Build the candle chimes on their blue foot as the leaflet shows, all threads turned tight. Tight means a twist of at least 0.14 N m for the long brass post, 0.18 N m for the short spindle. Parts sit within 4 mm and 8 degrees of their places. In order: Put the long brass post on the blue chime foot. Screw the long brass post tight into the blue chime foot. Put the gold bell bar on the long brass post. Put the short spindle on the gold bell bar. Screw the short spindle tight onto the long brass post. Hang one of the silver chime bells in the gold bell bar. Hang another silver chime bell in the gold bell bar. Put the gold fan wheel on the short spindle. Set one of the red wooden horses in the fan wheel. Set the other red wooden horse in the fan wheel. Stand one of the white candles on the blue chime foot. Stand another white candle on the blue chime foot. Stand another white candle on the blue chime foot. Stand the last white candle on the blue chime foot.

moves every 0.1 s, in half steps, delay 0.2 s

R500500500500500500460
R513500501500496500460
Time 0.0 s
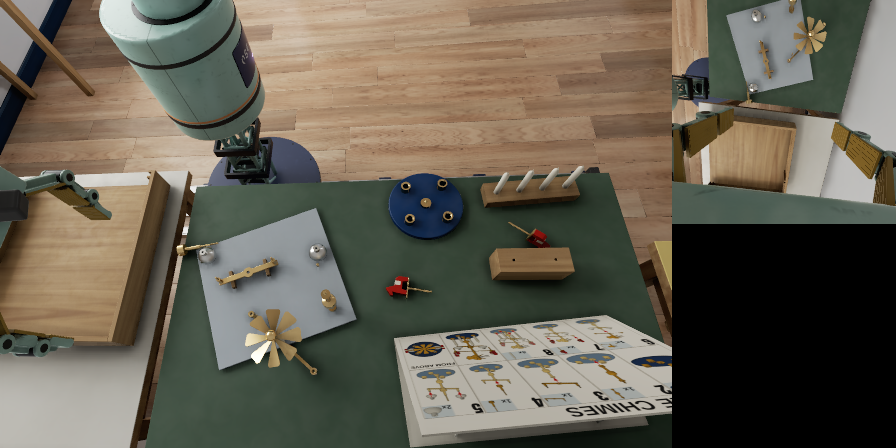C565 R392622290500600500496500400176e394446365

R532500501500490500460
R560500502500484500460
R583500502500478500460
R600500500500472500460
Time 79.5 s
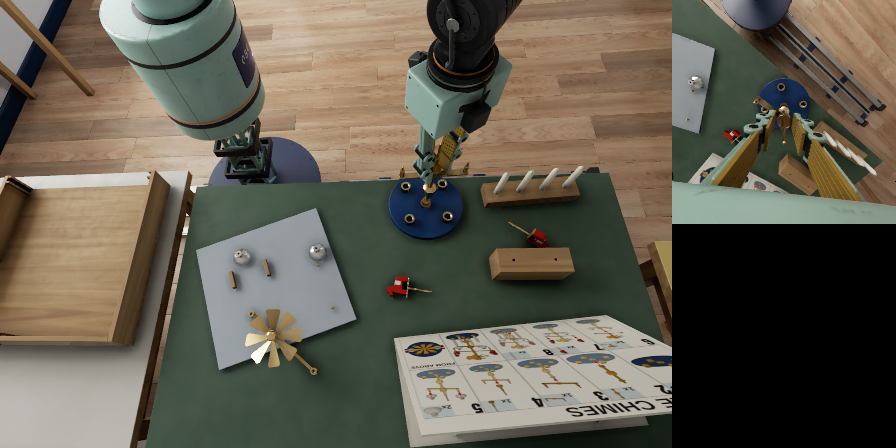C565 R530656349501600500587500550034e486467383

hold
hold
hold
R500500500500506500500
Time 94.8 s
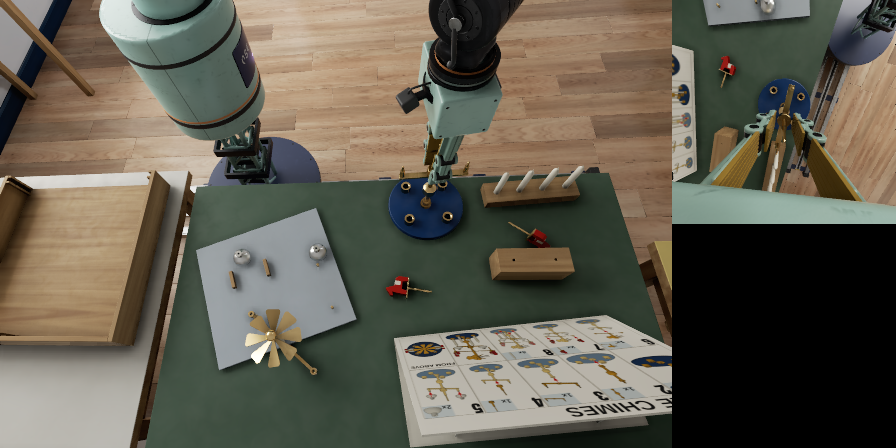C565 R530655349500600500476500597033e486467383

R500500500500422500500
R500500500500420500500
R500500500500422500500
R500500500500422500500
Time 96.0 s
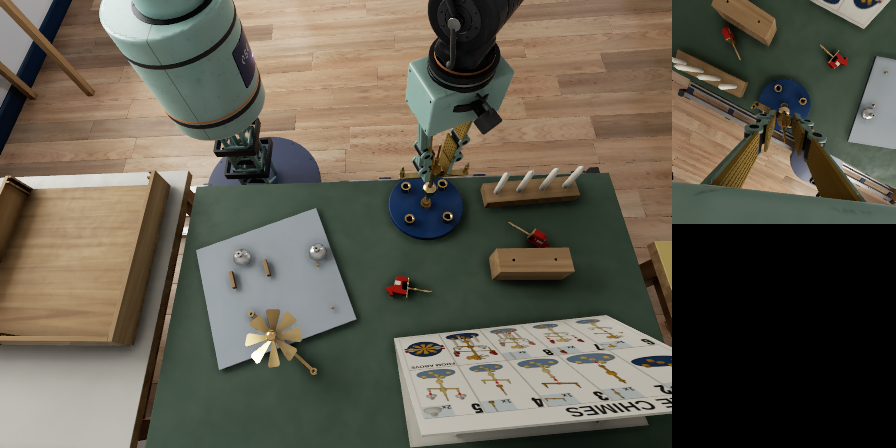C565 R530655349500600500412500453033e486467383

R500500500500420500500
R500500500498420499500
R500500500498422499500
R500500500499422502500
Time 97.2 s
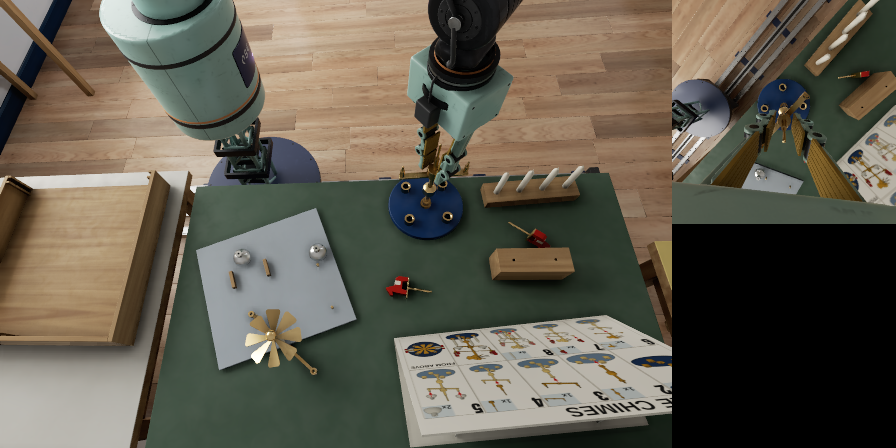C565 R530655349500600500568500426033e486467383

R500500500500422500500
R500500500500422500500
R500500500500422500500
R500500500500422500500
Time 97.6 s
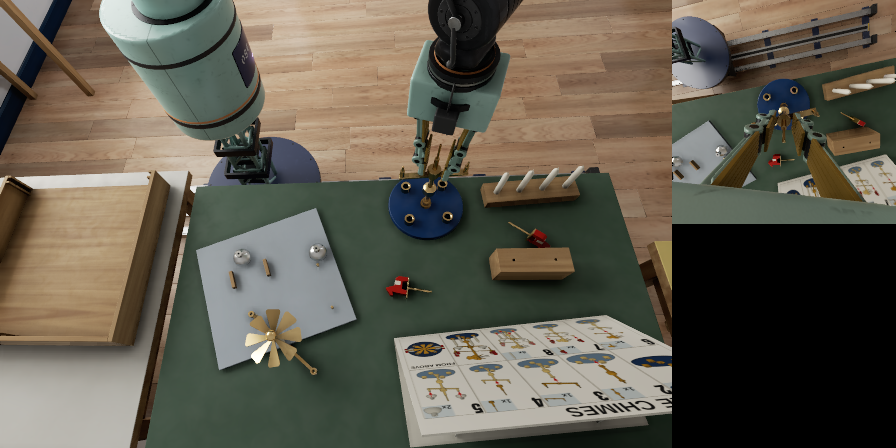C565 R530655349500600500598500478033e486467383

R500500500500420500500
R500500500500422500500
R500500500500432500500
R500500500500462500500
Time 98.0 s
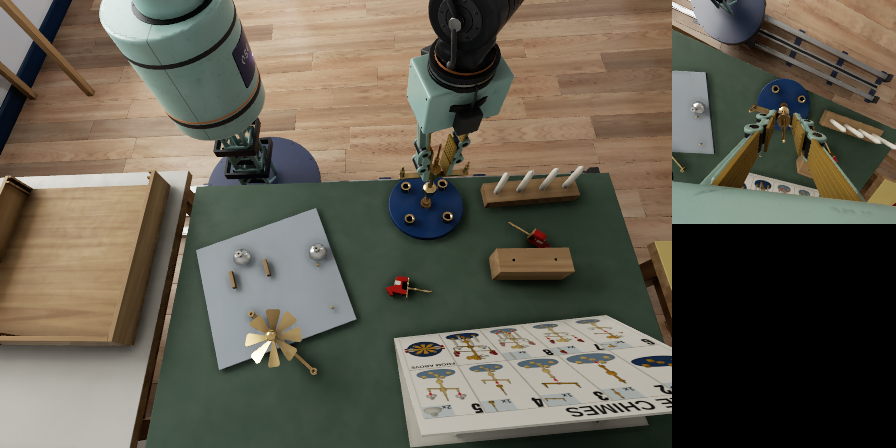C565 R530655349500600500593500538033e486467383

R500500500
R500500500500500500500
R500500500500500500480
R500500500
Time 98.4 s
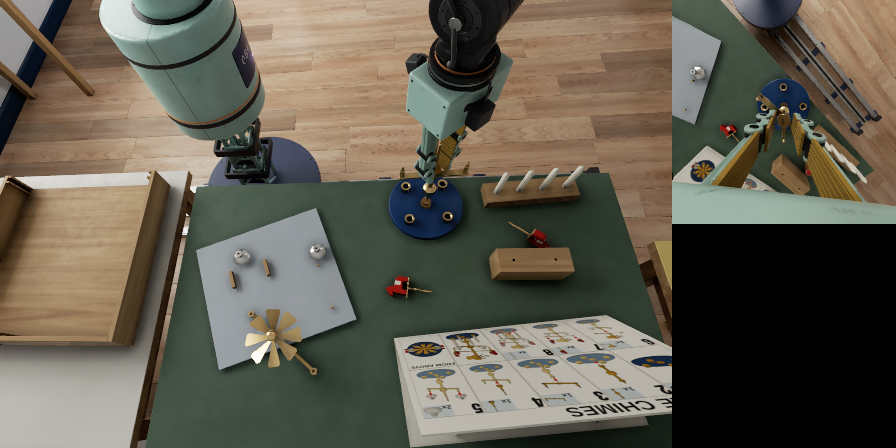C565 R530655349500600500581500559033e486467383

hold
hold
hold
hold
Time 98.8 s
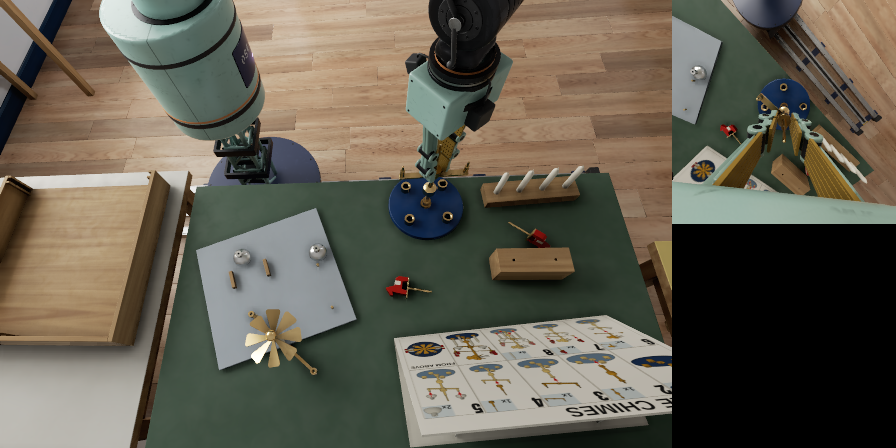C565 R530655349500600500581500559025e486467383

R500500500500510500500
R500500500500540500500
R500500500500568500500
R500500500500578500500
R500500500500578500500
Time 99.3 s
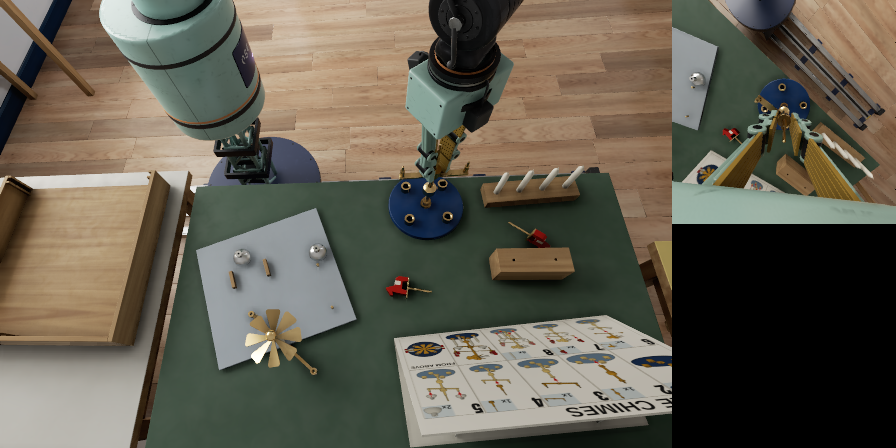C565 R530655349500600500591500541025e486467383

R500500500500578500500
R500500500500580500500
R500500500500578500500
R500500500500578500500
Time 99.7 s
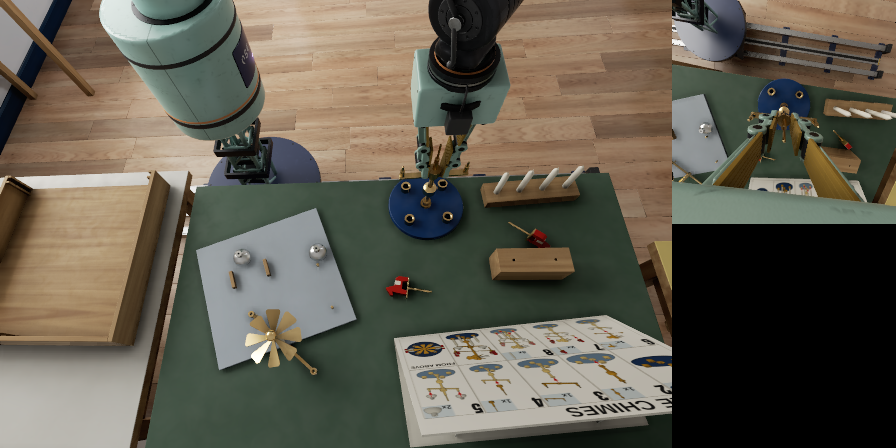C565 R530655349500600500598500482025e486467383

R500500500500578500500
R500500500500578500500
R500500500500580500500
R500500500500578500500
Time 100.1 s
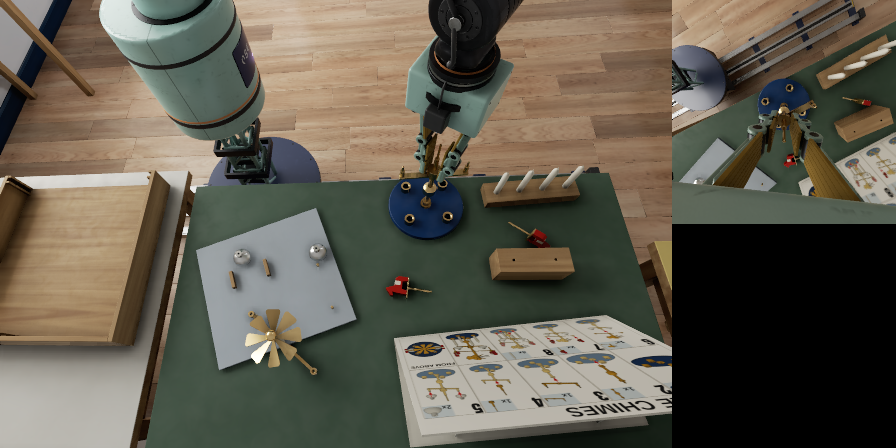C565 R530655349500600500571500429025e486467383

R500500500500578500500
R500500500500578500500
R500500500500580500500
R500500500500580500500
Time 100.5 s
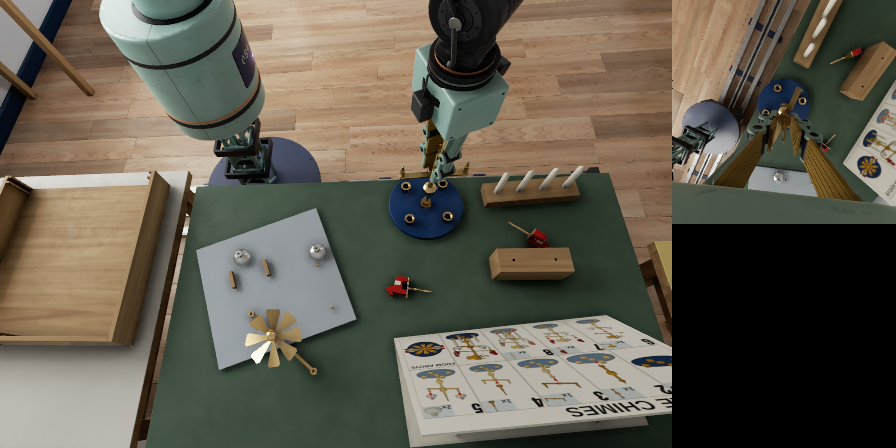C565 R530655349500600500518500402025e486467383

R500500500500578500500
R500500500500578500500
R500500500500578500500
R500500500500578500500
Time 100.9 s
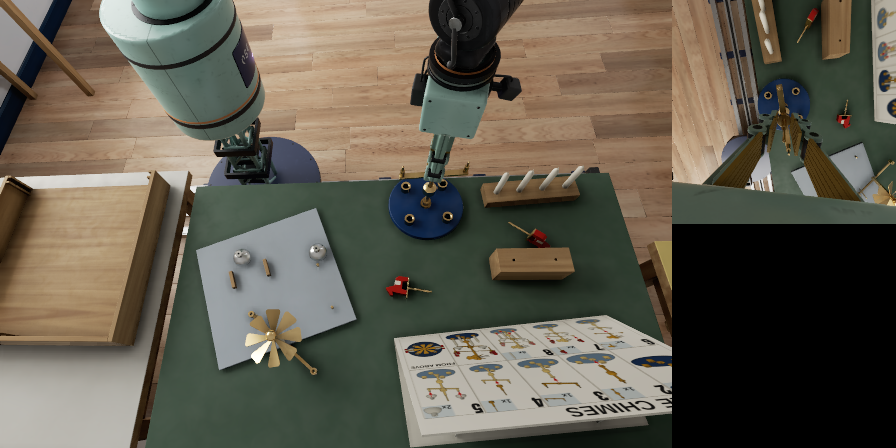C565 R530656349500600500458500409025e486467383

R500500500500578500500
R500500500500578500500
R500500500500578500500
R500500500500578500500
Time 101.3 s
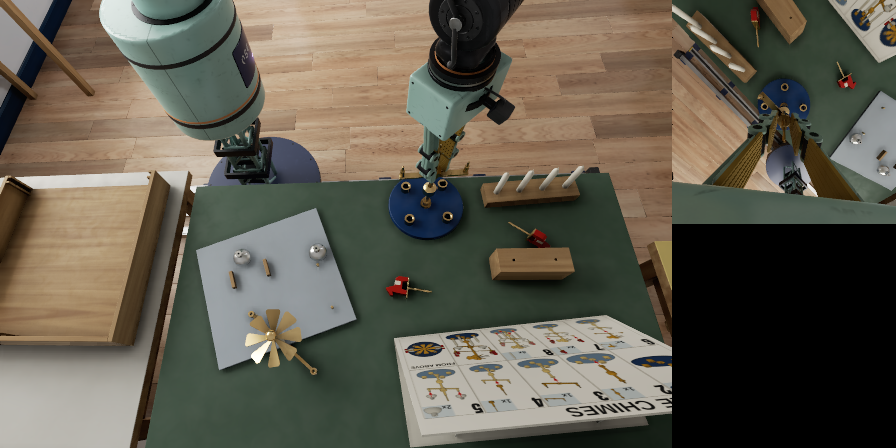C565 R530656349500600500414500449025e486467383

R500500500500578500500
R500500500500580500500
R500500500500578500500
R500500500500578500500
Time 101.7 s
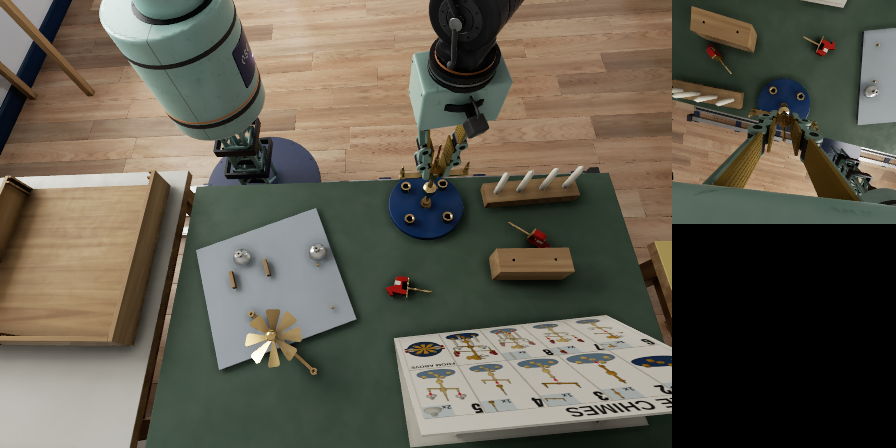C565 R530656349500600500400500507025e486467383

R500500500500578500500
R500500500500578500500
R500500500500578500500
R500500500500578500500
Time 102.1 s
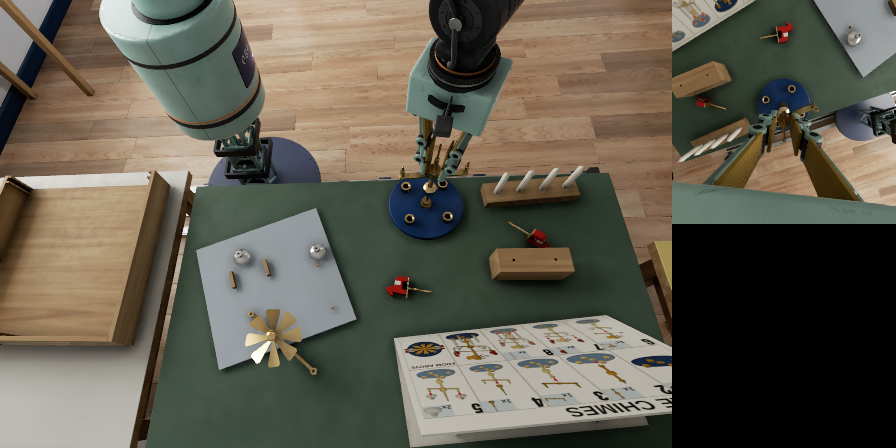C565 R530656349500600500422500562025e486467383

R500500500500578500500
R500500500500578500500
R500500500500578500500
R500500500500580500500
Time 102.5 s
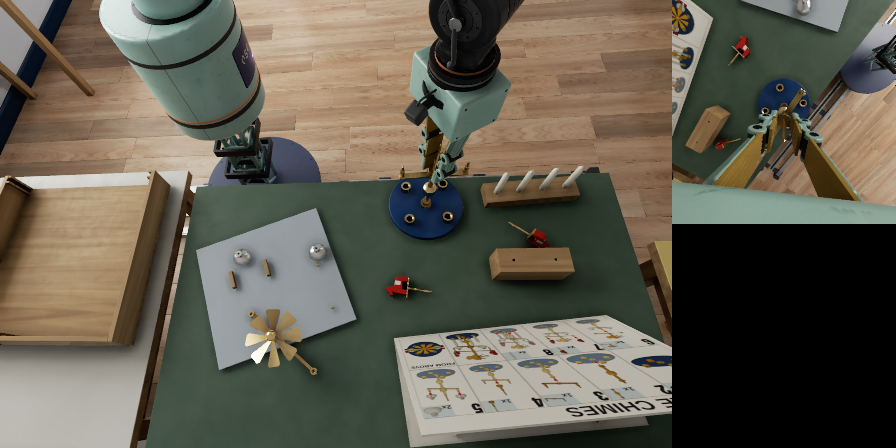C565 R530656349500600500471500596025e486467383

R500500500500578500500
R500500500500562500500
R500498500500532500500
hold
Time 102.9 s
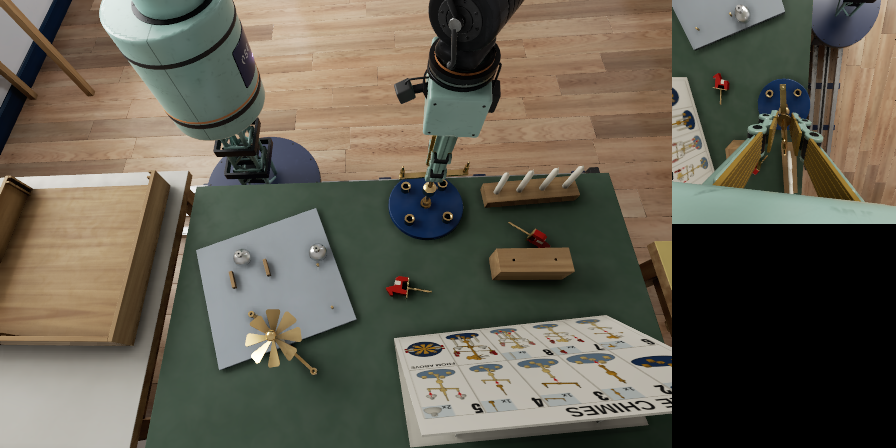C565 R530656349500600500529500596025e486467383

hold
R500498500500500500510
R500498500500500500508
hold
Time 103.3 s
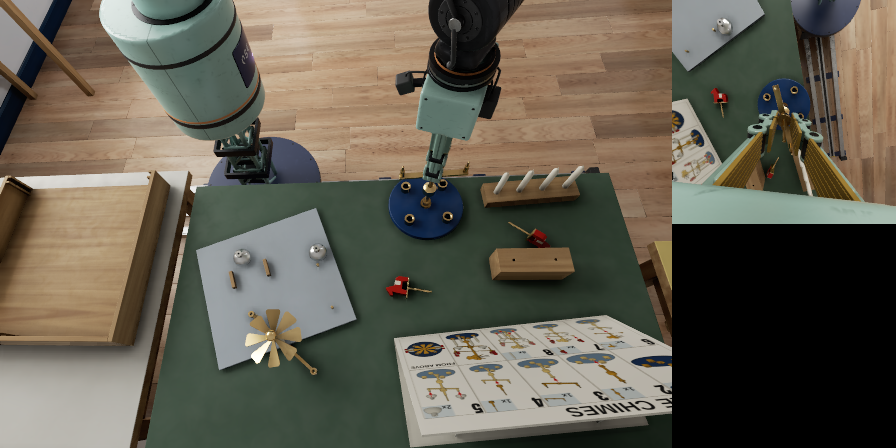C565 R530656349500600500537500593025e486467383

hold
R500502500500496500500
R500502500500470500500
R500500500500438500500
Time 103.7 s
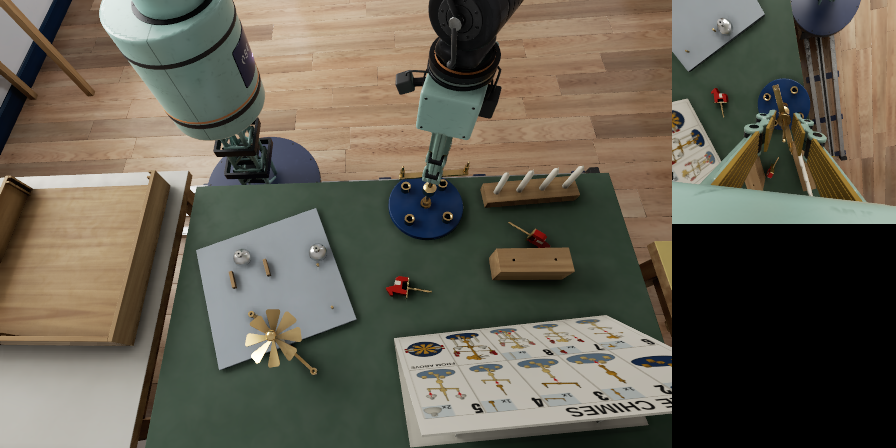C565 R530655349500600500537500593033e486467383

R500500500500424500500
R500500500500422500500
R500500500500420500500
R500500500500420500500
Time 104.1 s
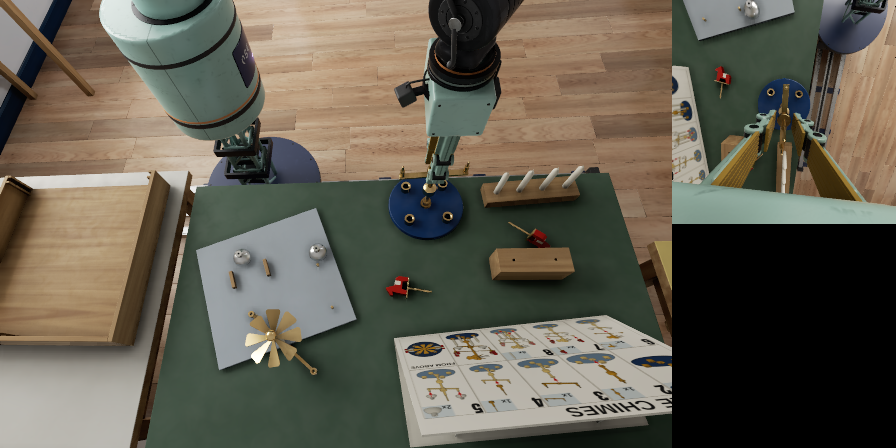C565 R530656349500600500492500600033e486467383

R500500500500422500500
R500500500500422500500
R500500500500422500500
R500500500500422500500
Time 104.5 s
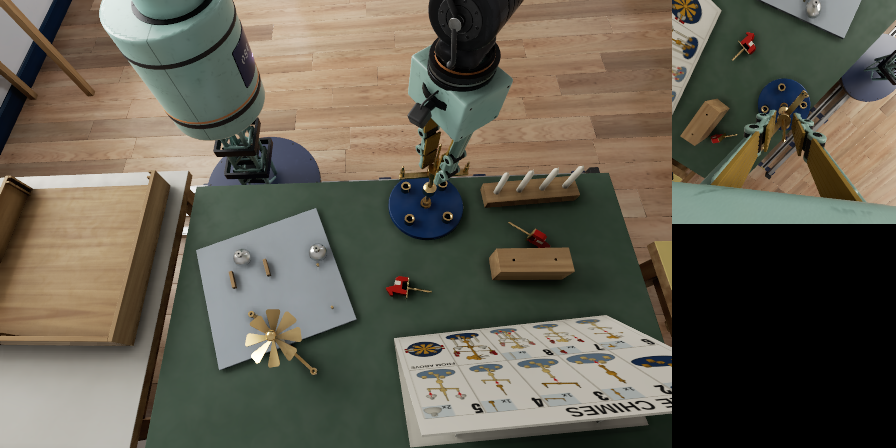C565 R530656349500600500436500577033e486467383

R500500500500422500500
R500500500500422500500
R500500500500422500500
R500500500500422500500
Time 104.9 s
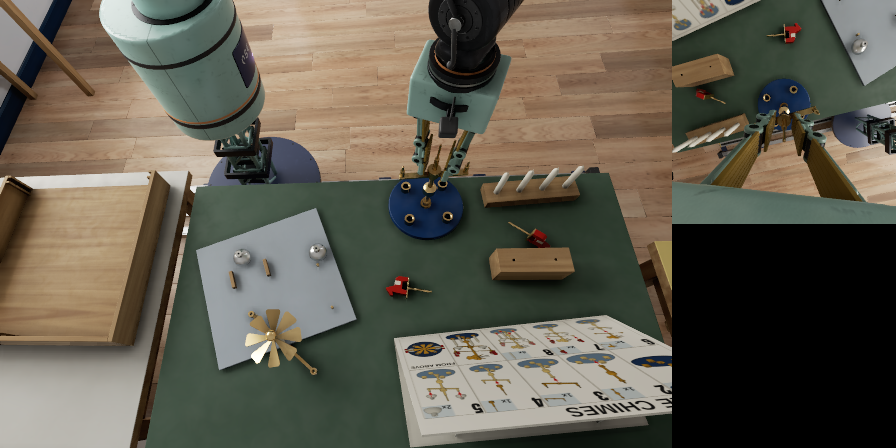C565 R530656349500600500404500527033e486467383

R500500500500422500500
R500500500500422500500
R501500498500422500500
R500500500500422500500
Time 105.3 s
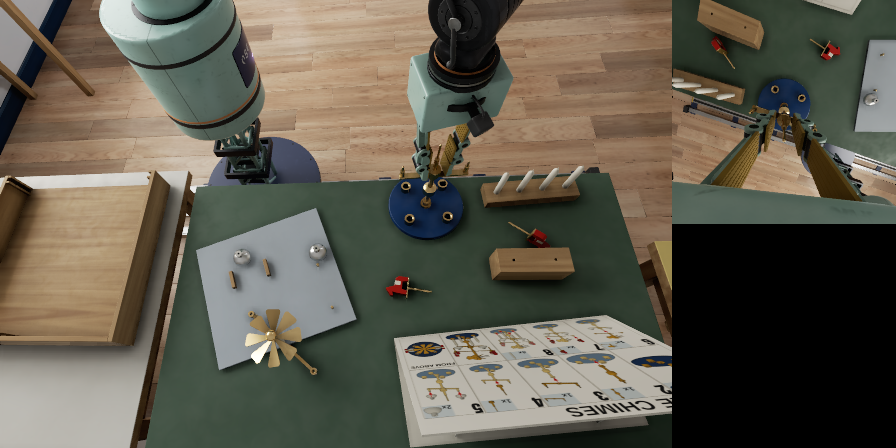C565 R530656349500600500405500467033e486467383

R500500500500422500500
R500500500500422500500
R500500500500422500500
R500500500500422500500
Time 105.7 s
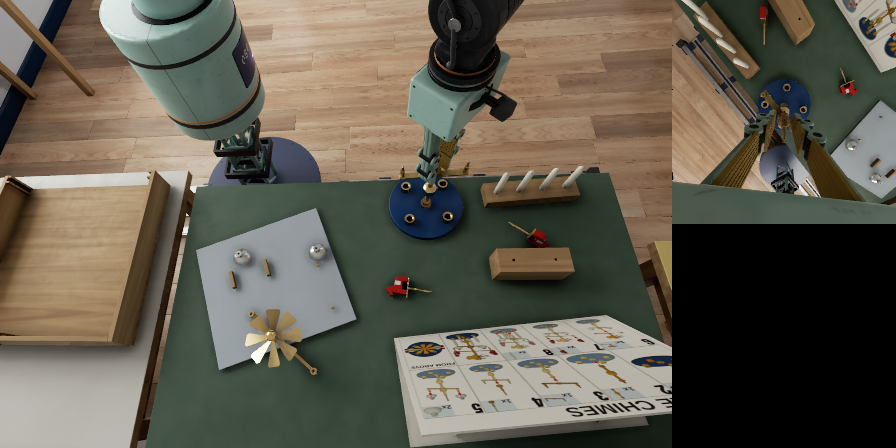C565 R530656349500600500441500420033e486467383

R500500500498422499500
R500500500498422499500
R500500500500422500500
R500500500500422500500
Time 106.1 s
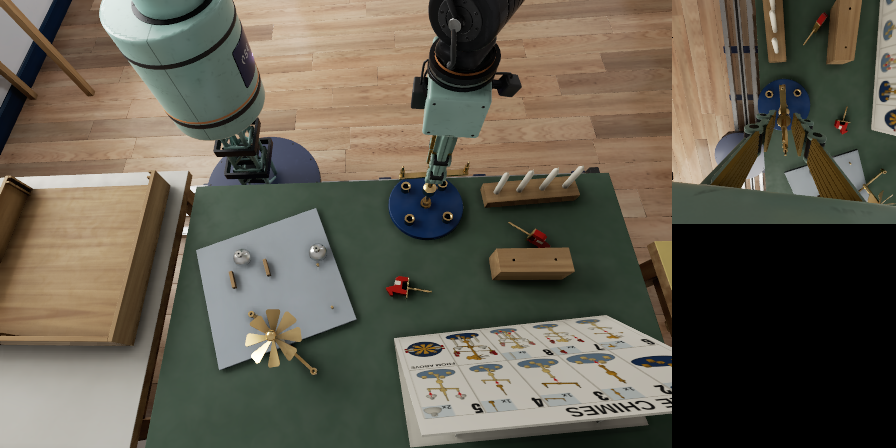C565 R530656349501600500497500400033e486467383

R498500499500422500500
R500500500499420502500
R500500500499422502500
R500500500500422500500
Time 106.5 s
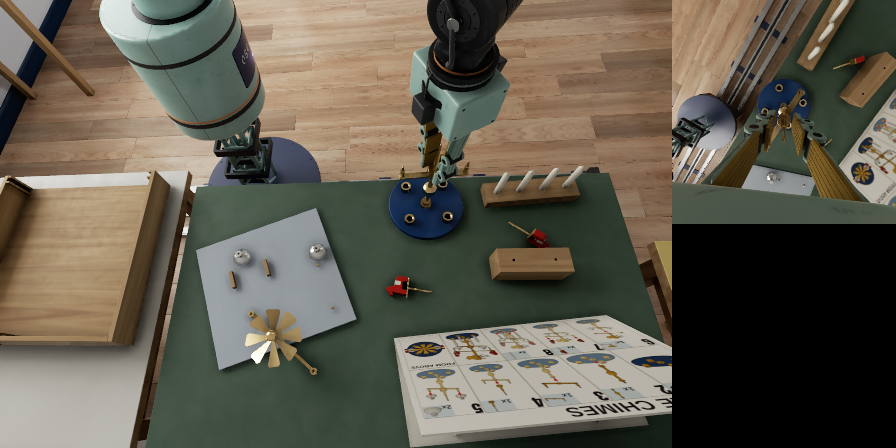C565 R530655349500600500554500416033e486467383

R498498499500422500500
R500500500500422500500
R502500501500422500500
R500500500500422500500
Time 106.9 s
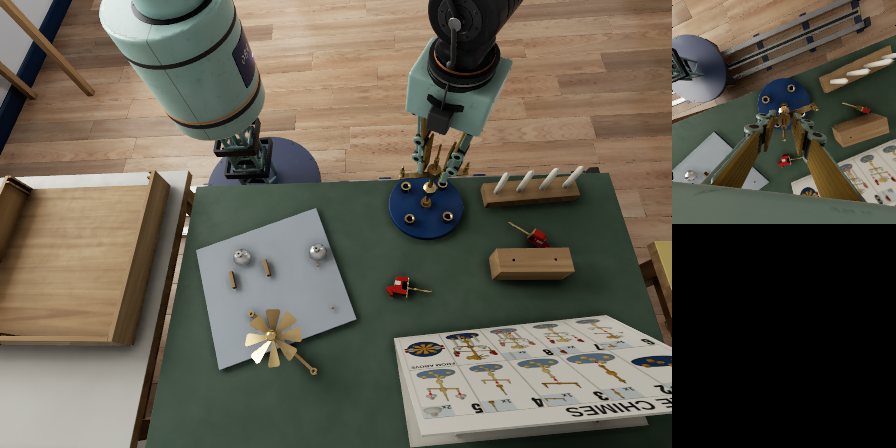C565 R530655349500600500592500462033e486467383

R500500500500422500500
R500500500500422500500
R500500500500422500500
R500500500500430500500
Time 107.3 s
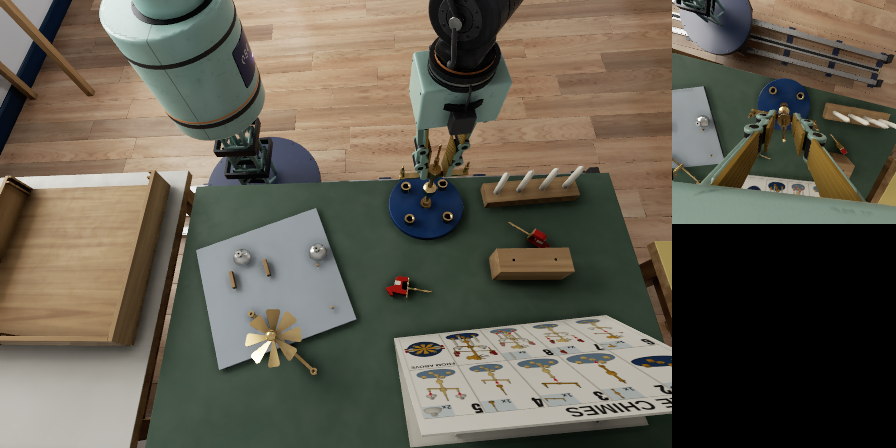C565 R530655349500600500598500521033e486467383

R500500500500458500500
hold
hold
R500500500500502500480
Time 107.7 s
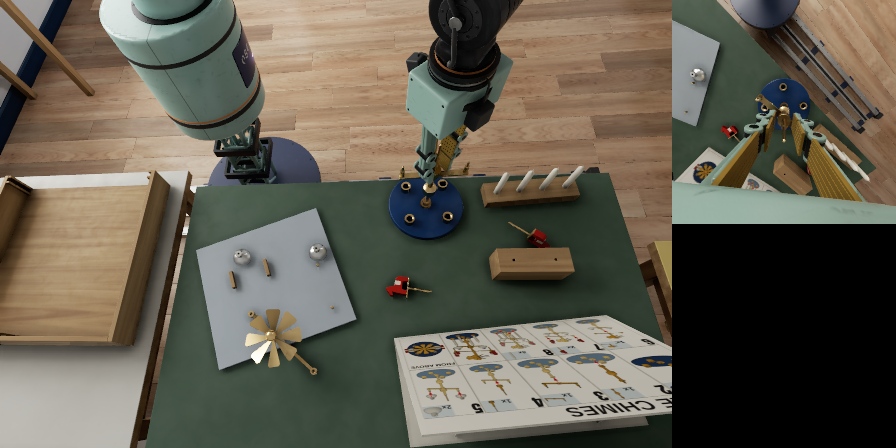C565 R530655349500600500581500559033e486467383

hold
hold
hold
hold
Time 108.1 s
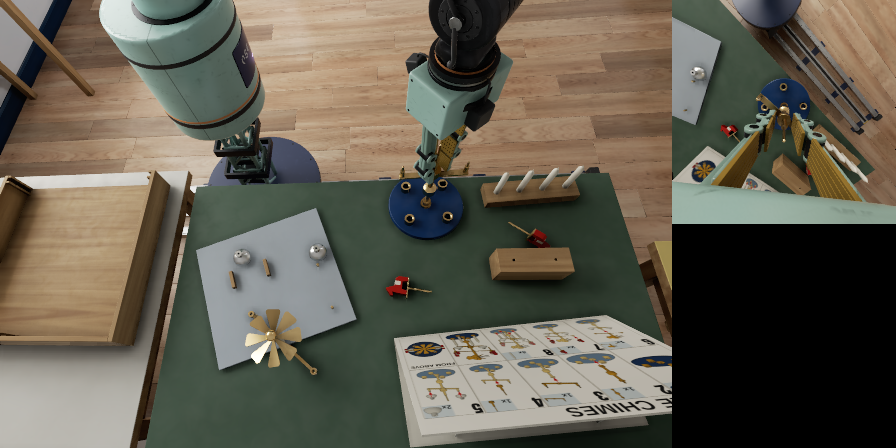C565 R530655349500600500581500558025e486467383

hold
R500500500500508500500
R500500500500536500500
R500500500500564500500
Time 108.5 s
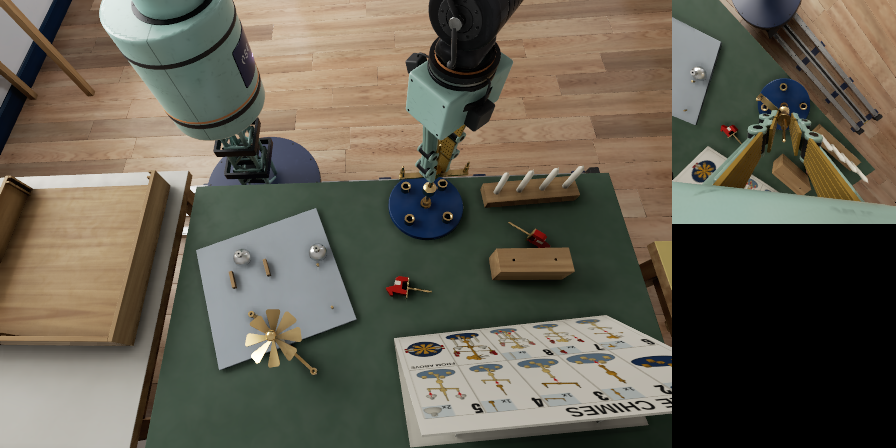C565 R530655349500600500582500558024e486467383

R500500500500576500500
R500500500500580500500
R500500500500580500500
R500500500500578500500
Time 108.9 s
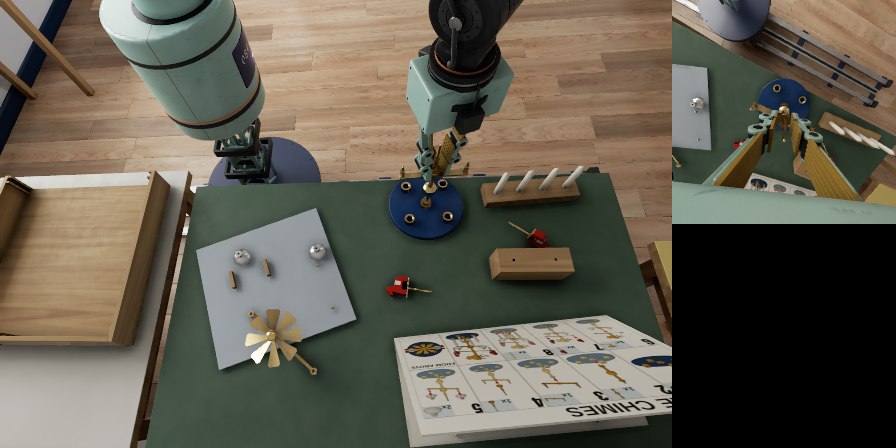C565 R530655349500600500599500513024e486467383

R500500500500578500500
R500500500500578500500
R500500500500578500500
R500500500500578500500
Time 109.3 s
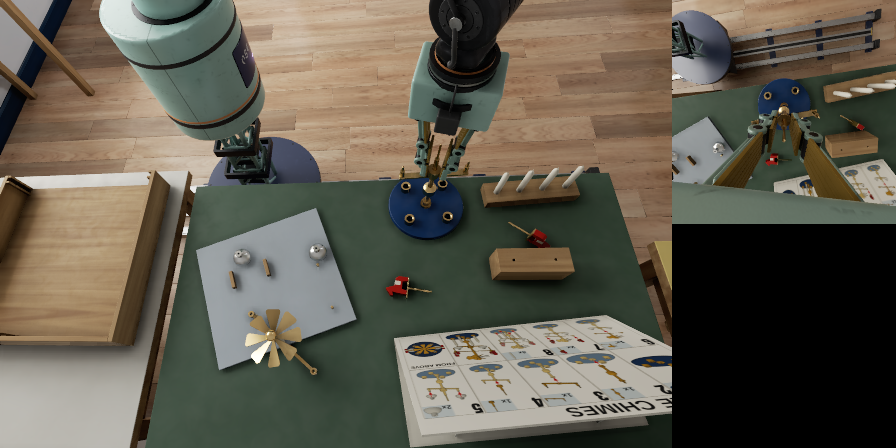C565 R530655349500600500589500454024e486467383

R500500500500580500500
R500500500500580500500
R500500500500578500500
R500500500500578500500
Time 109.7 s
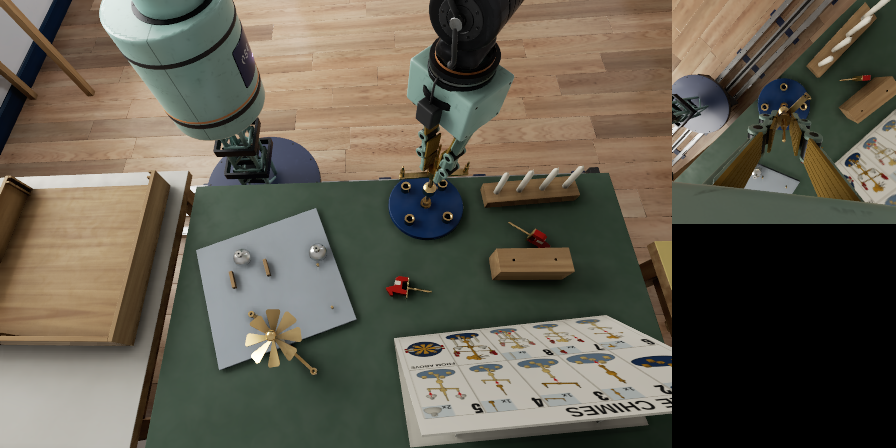C565 R530656349500600500547500412024e486467383

R500500500500578500500
R500500500500578500500
R500500500500578500500
R500500500498578499500
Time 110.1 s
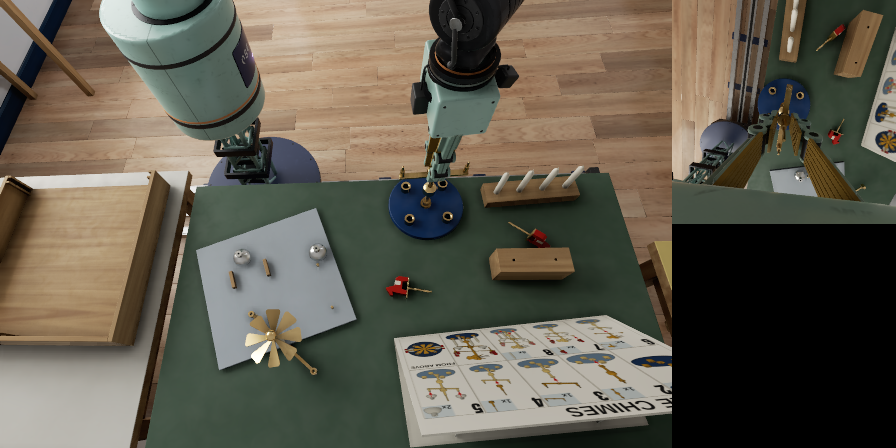C565 R530656349500600500489500401024e486467383

R501500498498580499500
R501500498500578500500
R501500498500578500500
R500500500500578500500
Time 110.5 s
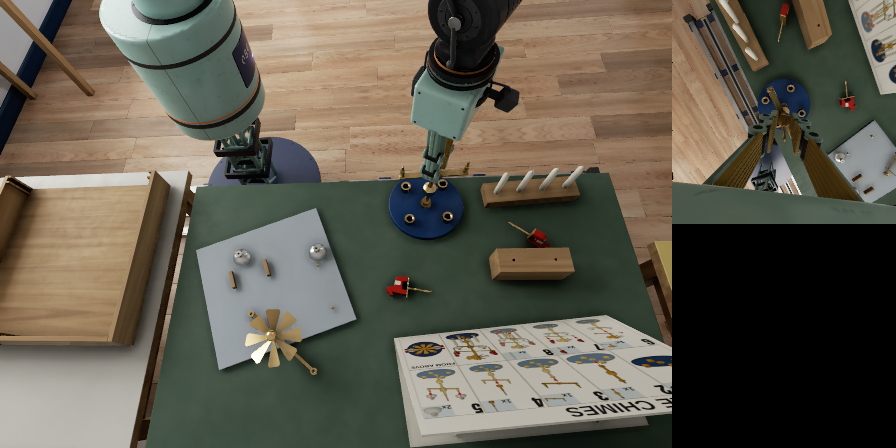C565 R530656349500600500434500425024e486467383

R500500500500578500500
R501500498500580500500
R501500498500578500500
R500500500500578500500
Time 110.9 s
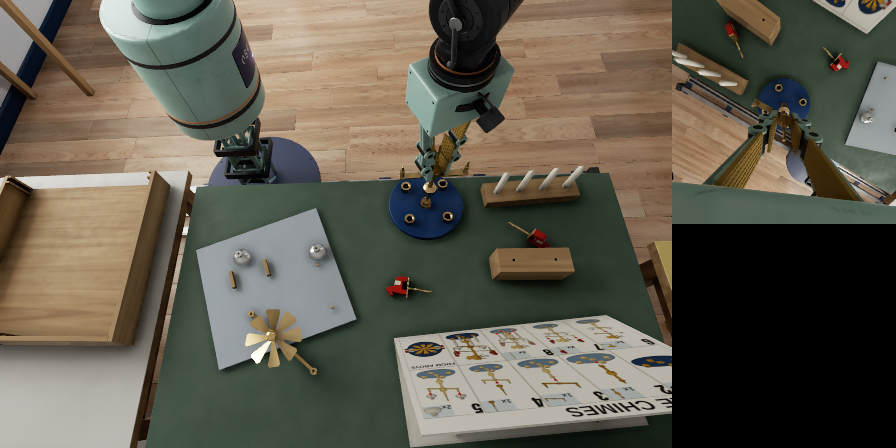C565 R530656349500600500403500476024e486467383

R500500500498578499500
R500500500500578500500
R501500498500578500500
R500500500501578498500
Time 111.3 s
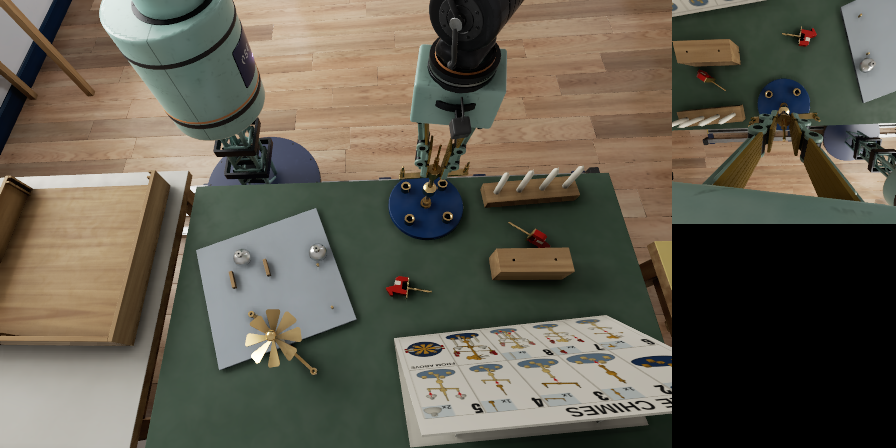C565 R530656349500600500406500535024e486467383

R500500500498578499500
R500500500500578500500
R500500500500580500500
R498498499500580500500
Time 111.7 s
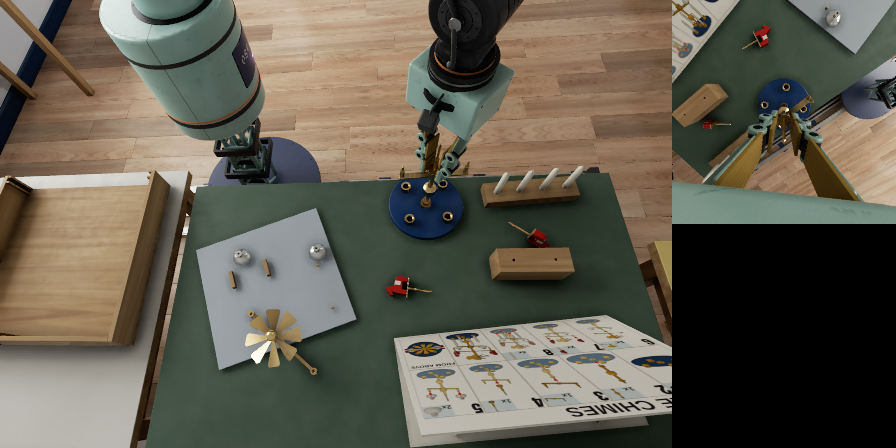C565 R530656349500600500443500582024e486467383

R500498500500578500500
R500498500500578500500
R500498500500578500500
R500498500500566500500
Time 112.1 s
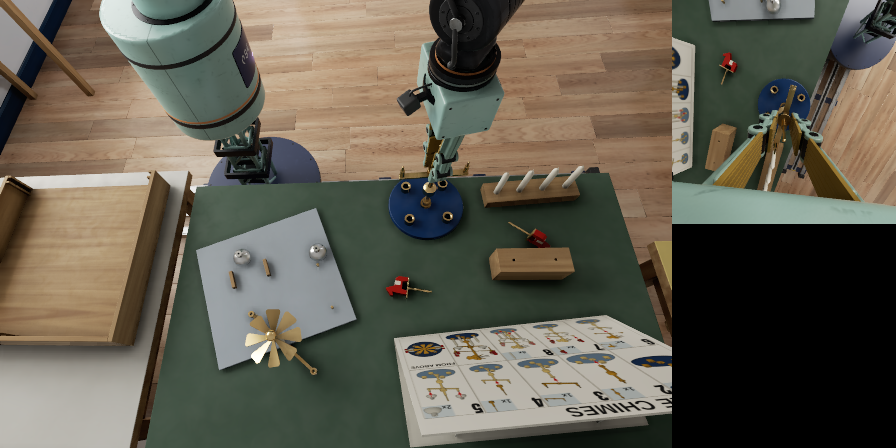C565 R530656349500600500500500600024e486467383

R500498500500536500500
hold
hold
R500498500500498500510
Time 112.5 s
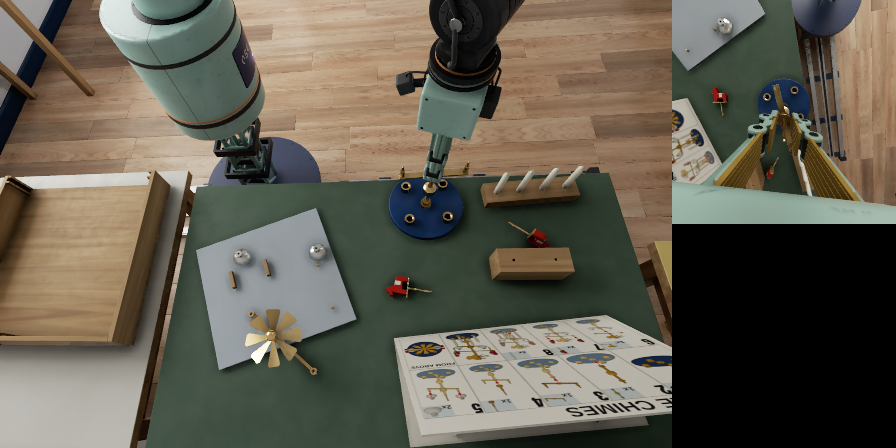C565 R530656349500600500538500593024e486467383

R500498500500500500508
hold
hold
R500502500500496500500
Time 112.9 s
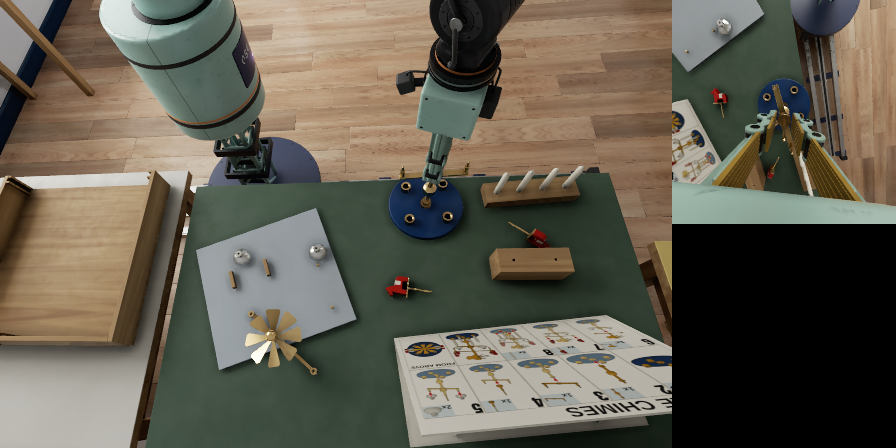C565 R530655349500600500538500593033e486467383

R500502500500472500500
R500500500500442500500
R500500500500424500500
R500500500500420500500
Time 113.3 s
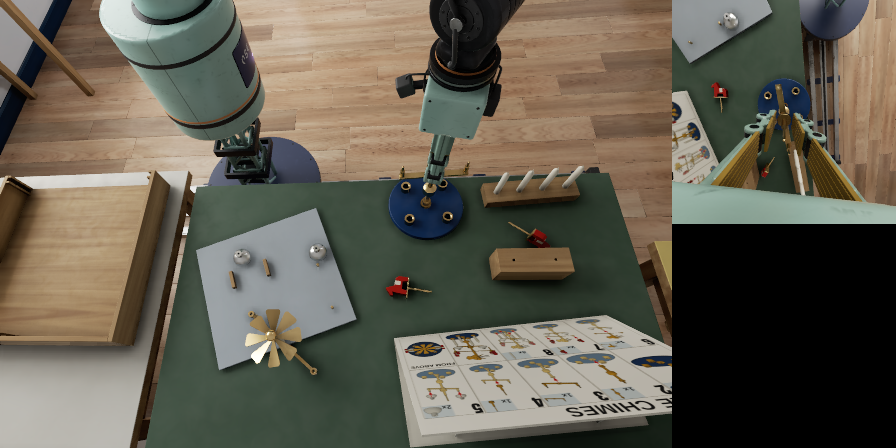C565 R530656349500600500516500599033e486467383

R500500500500422500500
R500500500500422500500
R500500500500420500500
R500500500500420500500
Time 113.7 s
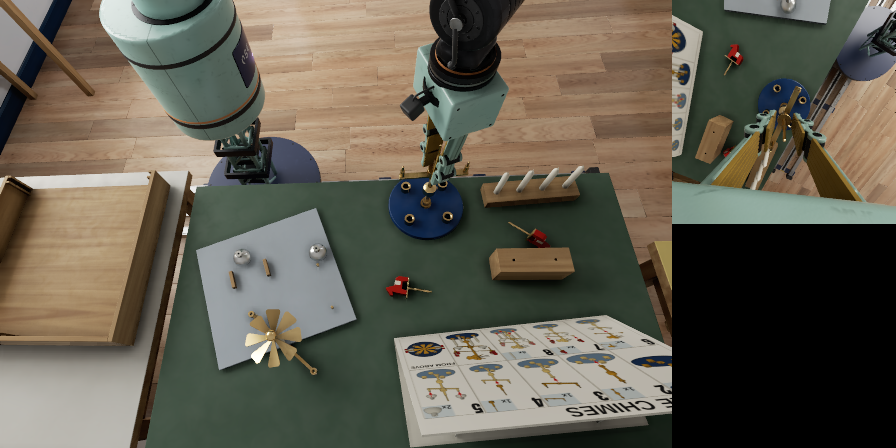C565 R530656349500600500457500590033e486467383

R500500500500422500500
R498500499500422500500
R498500499500422500500
R500500500500422500500
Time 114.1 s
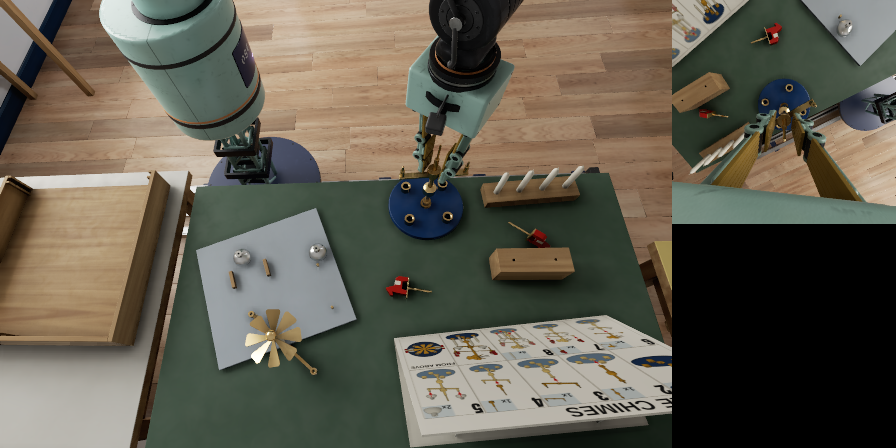C565 R530656349500600500413500549033e486467383

R502500501500422500500
R500500500500422500500
R500500500500422500500
R500500500500422500500
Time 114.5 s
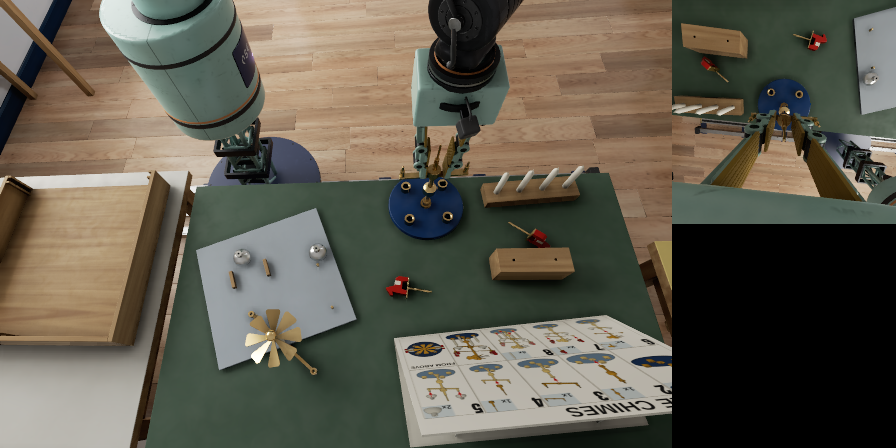C565 R530656349500600500400500491033e486467383

R500500500500420500500
R500500500500420500500
R500500500500422500500
R500500500500422500500
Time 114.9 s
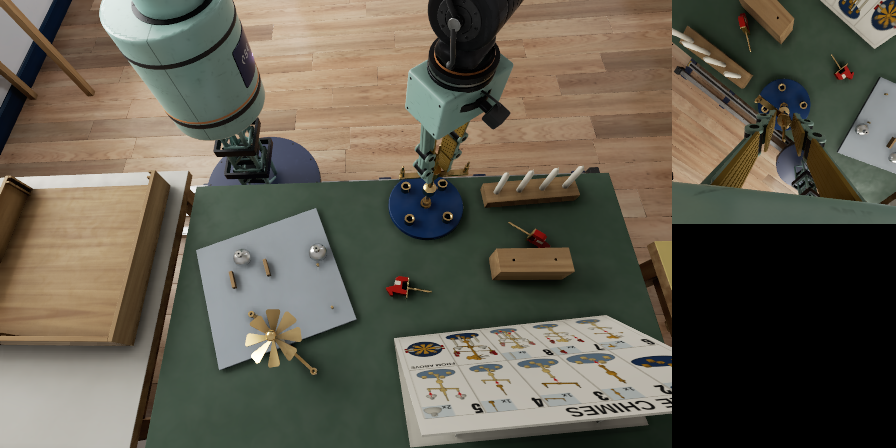C565 R530656349500600500424500435033e486467383

R500500500500422500500
R500500500500422500500
R500500500500420500500
R500500500498420499500
